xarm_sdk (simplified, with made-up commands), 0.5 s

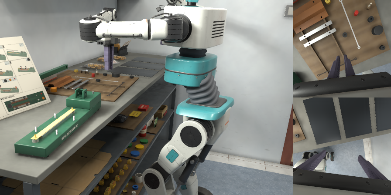R 360 -400 198, 0 0 -100, -13 -99 0, 128. L 434 121 105, -1 1 -100, 0 -100 -1, 16. Base. Camera -461 1322 428, 46 -83 -30, -86 -50 5
right.set_servo_cartesian([359.6, -399.6, 197.7, 179.8, -0.1, -7.3])
right.set_gripper_position(850)
left.set_servo_cartesian([434.5, 120.9, 104.8, -179.7, 0.6, -0.1])
left.set_gripper_position(105)
base.move(0.0, 0.0, 0.0)

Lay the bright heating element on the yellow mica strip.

right.set_servo_cartesian([359.7, -399.6, 197.7, 179.9, -0.1, -7.3])
left.set_servo_cartesian([466.1, 39.8, 56.5, -179.9, 0.0, 13.3])
